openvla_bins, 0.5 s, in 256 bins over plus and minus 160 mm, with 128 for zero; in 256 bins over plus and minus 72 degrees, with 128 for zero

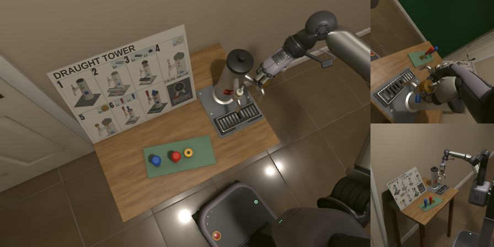R 246 -133 737, -7 31 95, -87 45 -21, 29, tips 13 18 105, 20 59 105, 5 59 105, -8 34 55. Base. Camera 1668, 7 -31 -95

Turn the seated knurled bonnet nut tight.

128 128 129 122 159 222 33 129 139 125 128 123 126 128 122 126 128 128 126 128 128 128
